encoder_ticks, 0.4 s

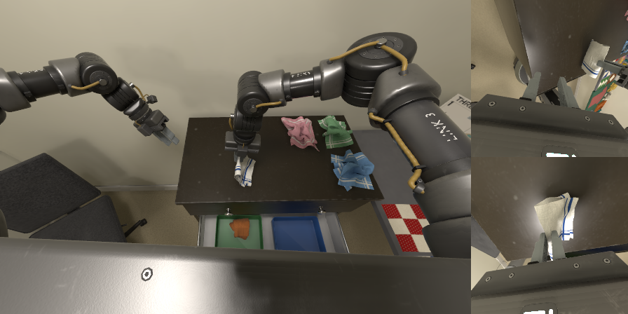R joints 92 2 -110 92 -64 1 1, 479 5 489, 0 10 -99, 0 -99 -10, 10. L joints 88 47 -102 93 -60 24 -55, 516 253 530, -13 -49 -86, -22 -84 50, 35. Torso joints 932. Base. Camera 120 3 1051, 54 2 -84, 4 -100 0
3090,2066,792,3100,1321,2055,2054,10,3054,2579,883,3106,1366,2318,1418,35,932,0,0,2048

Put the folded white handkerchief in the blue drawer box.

3093,2089,804,3140,1332,2039,2062,1,3054,2579,883,3107,1366,2317,1420,35,932,0,0,2048
